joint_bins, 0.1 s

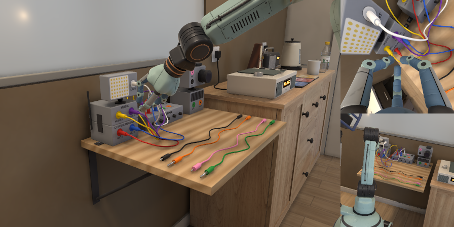R joints -25 1 107 -53 25 -121, 573 167 143, 69 2 -72, -72 -8 -69, 16, tips 0 -16 146, 14 8 146, -13 8 146. Torso joints 21. Base. Camera 17 776 348, 58 -77 -28, -80 -60 0

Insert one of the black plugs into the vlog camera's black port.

130 117 137 132 132 136 31 128 128 128 128 128 128 128 128 128 128 128 128 128
